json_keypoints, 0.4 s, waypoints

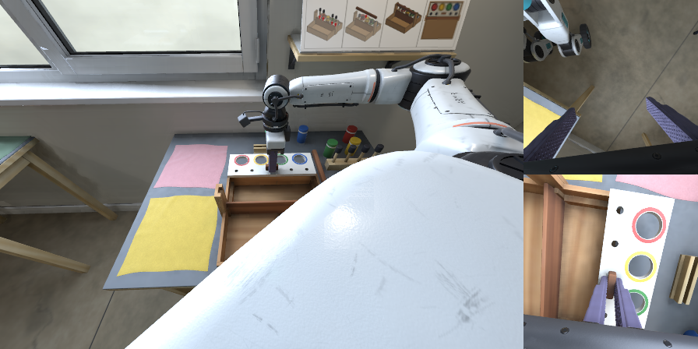R 410 -354 102, 0 0 -100, 76 -65 0, 13. L 341 371 262, 0 0 -100, 0 100 0, 128. Base. Head -42 50. Camera 127 -52 551, 48 -43 -77, -67 -74 0
{"right": {"points": [409.4, -353.6, 221.9, 396.8, -343.3, 101.9, 422.2, -364.8, 102.0]}, "left": {"points": [340.8, 371.3, 381.9, 340.8, 445.3, 261.9, 340.8, 297.3, 261.9]}, "base": [0.0, 0.0, 0.000], "head": [-0.733, 0.874]}

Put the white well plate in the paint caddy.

{"right": {"points": [362.3, -317.8, 219.6, 354.1, -311.4, 99.6, 370.0, -324.8, 99.6]}, "left": {"points": [340.7, 371.3, 381.9, 340.7, 445.3, 261.9, 340.8, 297.3, 261.9]}, "base": [0.1, 0.1, 0.000]}
